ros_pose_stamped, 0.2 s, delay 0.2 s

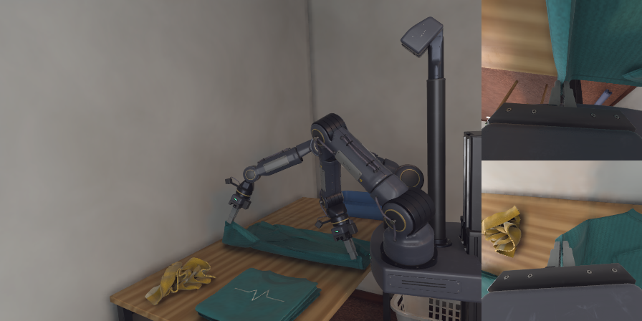R 753 -79 915, 46 16 -87, 1 -99 -17, 5. L 241 -23 822, -34 14 -93, -25 -97 -6, 4. Base. Camera 88 1336 1404, 38 -91 -15, -92 -38 -8
right_pose: {position: {x: 0.7529, y: -0.0793, z: 0.9151}, orientation: {x: -0.968, y: 0.014, z: -0.236, w: 0.084}}
right_gripper: {position: 0.0046}
left_pose: {position: {x: 0.2413, y: -0.0228, z: 0.8224}, orientation: {x: -0.974, y: 0.120, z: 0.183, w: 0.051}}
left_gripper: {position: 0.0044}
base: {forward: 0.0000, left: 0.0000, turn_left: 0.000}

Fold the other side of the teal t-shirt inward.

right_pose: {position: {x: 0.7414, y: -0.1254, z: 0.9383}, orientation: {x: -0.968, y: 0.057, z: -0.224, w: 0.100}}
right_gripper: {position: 0.0066}
left_pose: {position: {x: 0.2367, y: -0.0387, z: 0.8301}, orientation: {x: -0.974, y: 0.119, z: 0.184, w: 0.060}}
left_gripper: {position: 0.0057}
base: {forward: 0.0000, left: -0.0002, turn_left: 0.000}
